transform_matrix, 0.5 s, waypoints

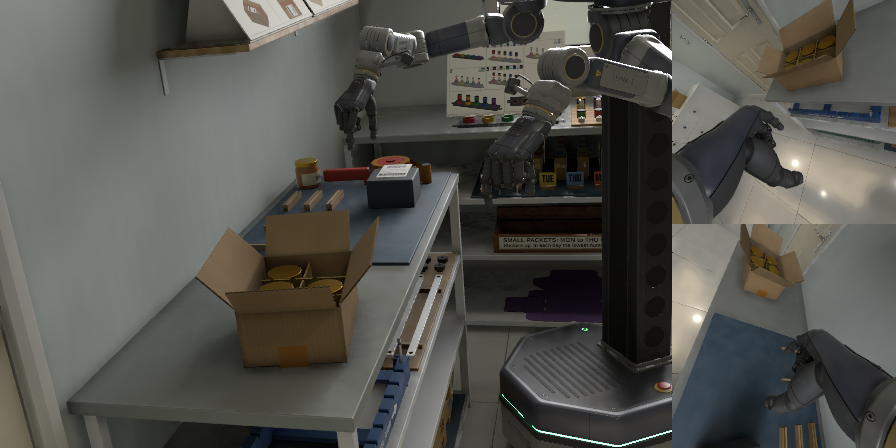R 599 -31 222, 0 0 -100, 81 59 0, 52, tips 15 1 124, 15 93 125, 6 44 74, -10 40 66, -22 39 60. L 499 496 210, 0 0 -100, -98 -22 0, 51, tips 15 -2 125, 15 -92 126, 6 -44 74, -10 -40 66, -21 -39 60. Base. Camera 1131 1729 668, -23 -91 -33, -95 28 -11
right matrix: -0.592 0.806 0.004 0.599 0.806 0.592 0.000 -0.031 -0.002 0.003 -1.000 0.222; gripper: 0.052; thumb: 0.015 0.001 0.124; index: 0.015 0.093 0.125; middle: 0.006 0.044 0.074; ring: -0.010 0.040 0.066; little: -0.022 0.039 0.060
left matrix: 0.219 -0.976 0.005 0.499 -0.976 -0.219 -0.004 0.496 0.005 -0.004 -1.000 0.210; gripper: 0.051; thumb: 0.015 -0.002 0.125; index: 0.015 -0.092 0.126; middle: 0.006 -0.044 0.074; ring: -0.010 -0.040 0.066; little: -0.021 -0.039 0.060
base: 0.000 0.000 0.000

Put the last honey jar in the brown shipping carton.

right matrix: -0.440 0.898 -0.001 0.620 0.898 0.440 0.001 -0.214 0.002 0.000 -1.000 0.182; gripper: 0.054; thumb: 0.015 0.000 0.124; index: 0.015 0.094 0.125; ring: -0.010 0.041 0.066; little: -0.021 0.039 0.059
left matrix: 0.220 -0.976 0.004 0.499 -0.976 -0.220 -0.004 0.498 0.005 -0.003 -1.000 0.210; gripper: 0.052; thumb: 0.015 -0.001 0.125; middle: 0.006 -0.043 0.073; ring: -0.010 -0.041 0.066; little: -0.021 -0.039 0.059
